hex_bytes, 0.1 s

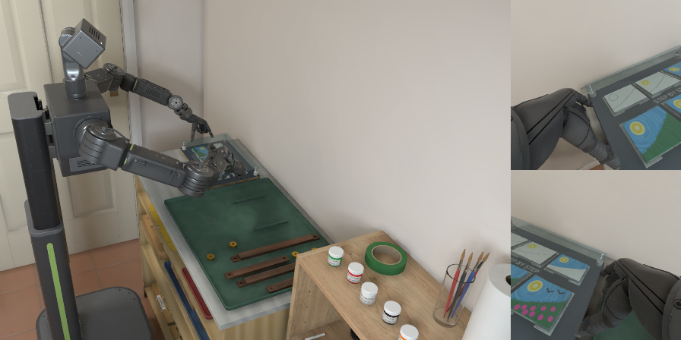R -27 1115 1772, -18 91 38, 90 0 44, 58, tips 10 -7 102, 13 91 103, 5 37 62, -8 34 55, -18 32 50. L -178 1114 2079, 19 91 -37, -89 1 -45, 61, tips 13 11 103, 13 -89 104, 6 -37 62, -8 -34 56, -18 -33 50. Base. Camera 2000, 3 52 85, 100 -6 0

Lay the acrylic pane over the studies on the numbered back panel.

8008008008008008004AA800800800800800800800800800800800800800800800800800800800800800437800800800800800800800800800800800800800800800800800800
